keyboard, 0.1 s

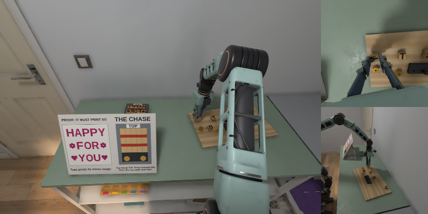R 224 700 628, 0 100 -1, 93 0 38, 29. Base. Camera 1567, 0 71 71, 100 0 0

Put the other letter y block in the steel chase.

> a16 r13 w1 e4 x6
